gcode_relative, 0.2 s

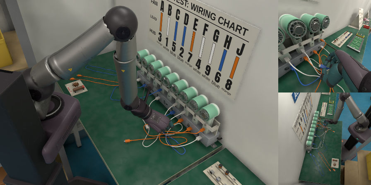R 276 -423 76, 45 -16 -88, -35 -94 -1, 2, tips 17 34 107, 19 57 109, 7 45 63, -10 43 56, -22 42 51. Base. Camera -459 -472 901, 73 17 -66, 24 -97 1

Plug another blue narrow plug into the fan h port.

G91 G1 X-6.7 Y-26.6 Z0.7 A-0.5 B-0.4 C-10.6 S0.0
